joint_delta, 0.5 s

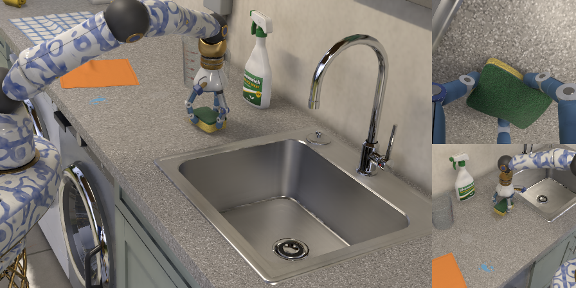R joints -102 -55 -122 80 -48 70 -71, 444 -388 940, 0 0 -100, 57 82 0, 60, tips 0 -41 147, 32 18 147, -32 18 147. Torso joints 541. Camera -1148 -833 1697, 86 23 -45, 28 -96 5

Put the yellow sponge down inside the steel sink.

R599531533494517545411485t500503499i495497499m505497499
